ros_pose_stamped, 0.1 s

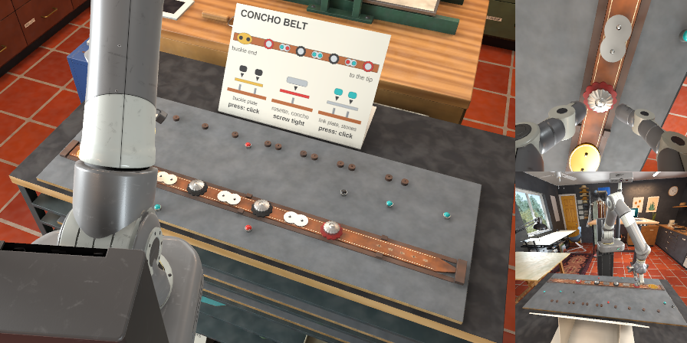R 527 135 69, 0 1 -100, -99 13 0, 34, tips 0 -30 176, 30 123 159, 0 27 178, -30 125 156. Base. Camera -344 -231 958, 69 5 -73, 7 -100 1
pose: {position: {x: 0.5268, y: 0.1346, z: 0.0686}, orientation: {x: -0.660, y: 0.752, z: 0.001, w: 0.003}}
gripper: {position: 0.0343}
thumb: {thumb_x: 0.0000, thumb_y: -0.0301, thumb_z: 0.1757}
index: {index_x: 0.0303, index_y: 0.1226, index_z: 0.1589}
middle: {middle_x: 0.0000, middle_y: 0.0275, middle_z: 0.1782}
ring: {ring_x: -0.0303, ring_y: 0.1249, ring_z: 0.1565}
base: {forward: 0.0000, left: 0.0000, turn_left: 0.000}

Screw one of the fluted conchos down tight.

pose: {position: {x: 0.5262, y: 0.1344, z: 0.0534}, orientation: {x: -0.660, y: 0.751, z: 0.001, w: 0.003}}
gripper: {position: 0.0344}
thumb: {thumb_x: 0.0000, thumb_y: -0.0296, thumb_z: 0.1753}
index: {index_x: 0.0303, index_y: 0.1253, index_z: 0.1570}
middle: {middle_x: 0.0000, middle_y: 0.0278, middle_z: 0.1779}
ring: {ring_x: -0.0303, ring_y: 0.1245, ring_z: 0.1569}
